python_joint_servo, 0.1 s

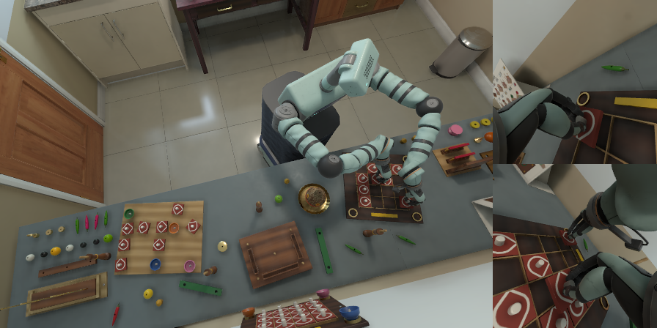R joints 121 31 -92 100 95 -98 137, 554 45 81, 2 -1 -100, 99 -14 2, 6, tips 13 30 105, 20 49 105, 6 48 106. L joints 113 41 -94 76 85 -80 113, 711 91 65, 6 -2 -100, -94 -33 -5, 5, tips 13 -31 104, 20 -50 106, 5 -47 105. Torso joints 110. Base. Camera 551 -604 1182, -33 12 -94, 51 86 -7
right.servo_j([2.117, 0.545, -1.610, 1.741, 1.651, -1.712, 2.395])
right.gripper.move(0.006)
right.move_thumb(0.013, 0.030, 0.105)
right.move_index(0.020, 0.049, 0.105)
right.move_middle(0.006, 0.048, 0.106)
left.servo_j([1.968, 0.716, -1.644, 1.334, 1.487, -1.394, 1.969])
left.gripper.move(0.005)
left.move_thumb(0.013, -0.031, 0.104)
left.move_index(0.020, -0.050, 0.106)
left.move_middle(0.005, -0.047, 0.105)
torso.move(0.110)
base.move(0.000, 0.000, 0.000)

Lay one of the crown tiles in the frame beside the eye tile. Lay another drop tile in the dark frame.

right.servo_j([2.104, 0.466, -1.652, 1.690, 1.652, -1.733, 2.514])
right.gripper.move(0.000)
right.move_thumb(0.015, 0.039, 0.102)
right.move_index(0.020, 0.044, 0.104)
right.move_middle(0.005, 0.045, 0.104)
left.servo_j([1.952, 0.694, -1.654, 1.325, 1.461, -1.392, 1.998])
left.gripper.move(0.000)
left.move_thumb(0.013, -0.037, 0.102)
left.move_index(0.019, -0.046, 0.104)
left.move_middle(0.005, -0.044, 0.104)
